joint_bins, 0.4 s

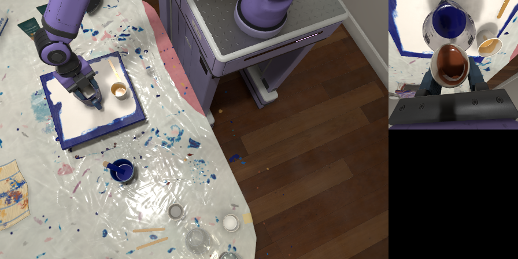R joints 100 50 17 90 -3 45 -106, 287 -739 212, 19 7 -98, -35 94 0, 45. Camera 739 -619 991, -24 18 -95, 40 91 7

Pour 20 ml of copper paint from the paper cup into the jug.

141 134 140 123 139 136 115 117
